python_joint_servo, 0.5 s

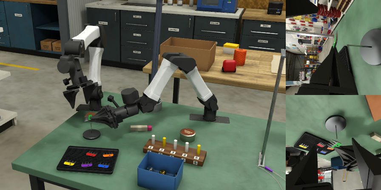R joints -5 -18 116 67 69 -60, 292 -294 137, 26 34 -90, -84 55 -4, 75. L joints 57 35 113 -46 87 90, 339 -222 96, 50 -84 -21, -11 18 -98, 2. Camera 1489 187 742, -90 -15 -40, -17 99 1
right.servo_j([-0.088, -0.308, 2.022, 1.177, 1.202, -1.039])
right.gripper.move(0.075)
left.servo_j([0.992, 0.609, 1.968, -0.796, 1.524, 1.568])
left.gripper.move(0.002)

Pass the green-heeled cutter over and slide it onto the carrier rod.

left.servo_j([0.992, 0.632, 1.979, -0.796, 1.534, 1.573])
left.gripper.move(0.000)
